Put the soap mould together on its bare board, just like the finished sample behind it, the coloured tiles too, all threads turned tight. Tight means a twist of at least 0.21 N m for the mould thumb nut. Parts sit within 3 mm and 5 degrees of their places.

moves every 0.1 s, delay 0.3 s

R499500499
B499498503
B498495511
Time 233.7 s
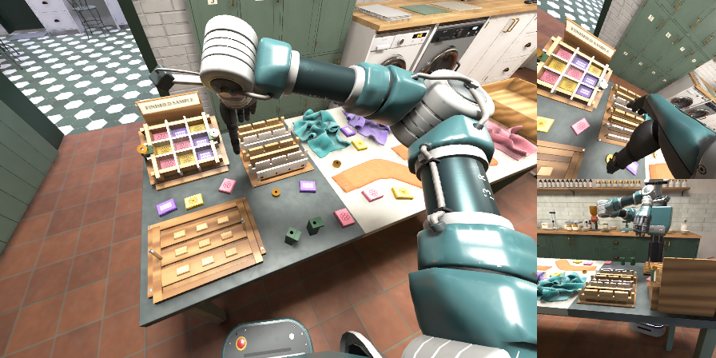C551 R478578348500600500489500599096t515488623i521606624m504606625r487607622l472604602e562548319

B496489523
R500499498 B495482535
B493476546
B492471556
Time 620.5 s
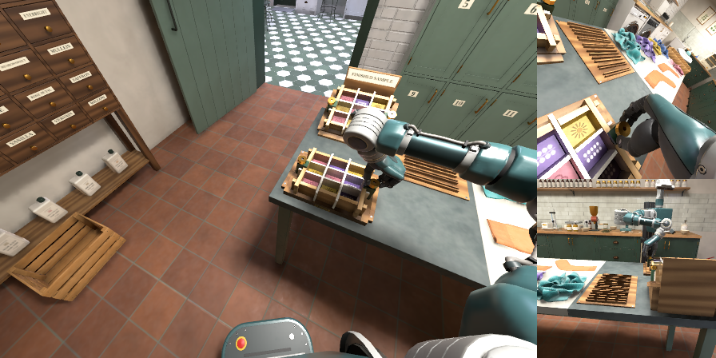C551 R575620343500600500600500491021t514528624i524564626m506565625r490543556l478542551e607560287

Rt504517495
R499499499500499500500t502508498i499495499m500496499
R499499499500497500500t500499500i500501500m500501500
R499499499500494500500
R499499499500490500500t500499500i500502500m500502500
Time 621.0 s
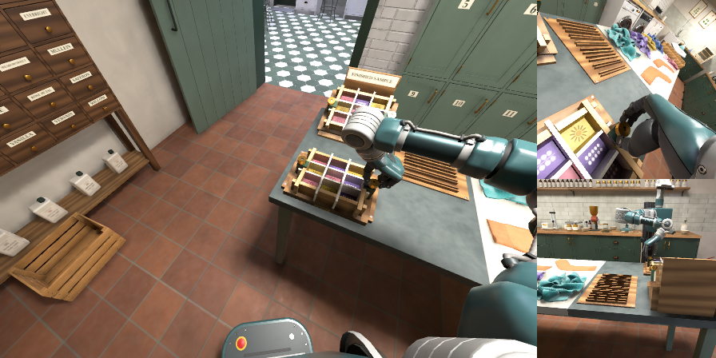C551 R575620343500600500599500490021t515528624i524564626m506565625r490543556l478542551e606558288

R499499498500483501500t500498500i500502500m500502500
R499499498500473501500t500497500i500503500m500504500
R499500498500460501500t500494500i500507500m500507500r500499502l500500502
R499500498500449501500m500505500r500498506l501498505
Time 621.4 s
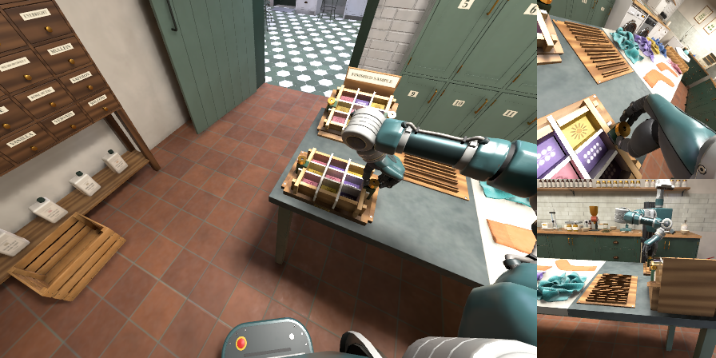C551 R575620343500600500600500500026t514526625i524567626m506567625r490543556l478542551e608558285

R499500498500443501500r500499505l500498503
R499499499500442501500i500501499r501497505l501498505
R499499499500443501500t501500500r501498504l500500503
R499499499501444501500
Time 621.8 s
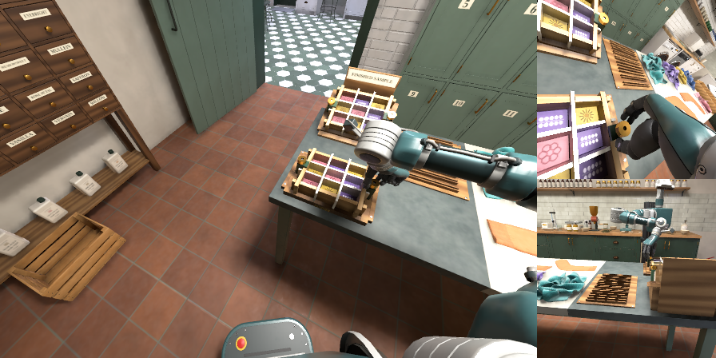C551 R575620343500600499583501556037t514521625i524573626m506573625r490541559l478541554e616558270

R499499499501448502500r500500502l500500502
R500499499501454502500r499501502l501499502
R500499499500458502500
R499500499500459501500
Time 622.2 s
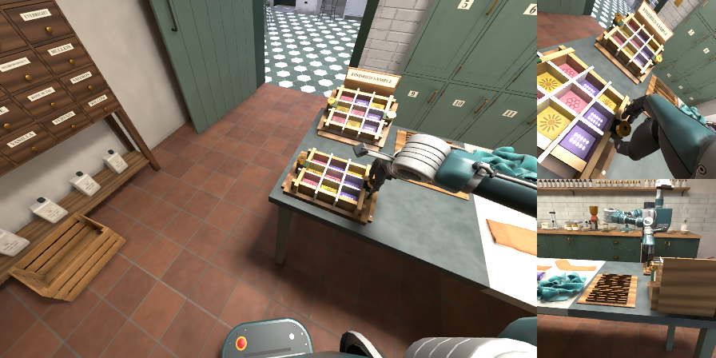C551 R575620343501600499519501598038t515520625i524573625m506573625r491539564l478540558e621559252

R499499500500459501500
R499499500500459502500
R499499500500458502500
R499498500501457502500
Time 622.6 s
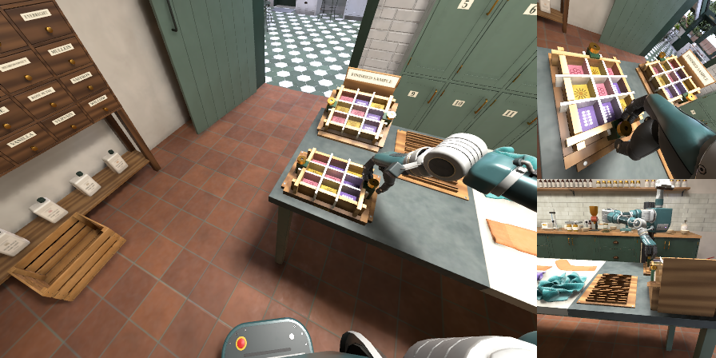C551 R575620343501600499454501589038t515520625i524573625m506573625r490540566l479539559e621559249

R499498499501453501500
R499499499500448501500
R499500499500443501500
R499499500500441501500
